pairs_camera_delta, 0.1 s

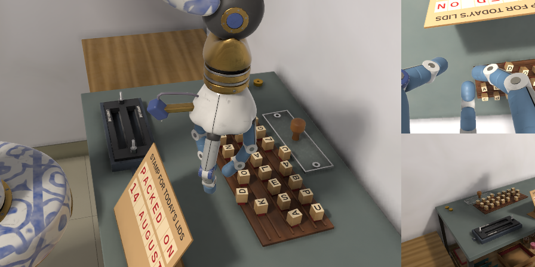R 26 53 721, -5 80 60, 33 -56 76, 26, tips 0 -36 147, 12 7 147, -12 7 147. Base. Camera 1499, 3 -80 -61

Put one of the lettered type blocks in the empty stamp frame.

position x=+45 y=-13 z=+33 rotation rx=-0.2 ry=+11.0 rz=+7.8 grip=+1 index index_x=+0 index_y=+0 index_z=+1 middle middle_x=+0 middle_y=+0 middle_z=+1 | base forward=+0 left=+0 turn_left=+0.0
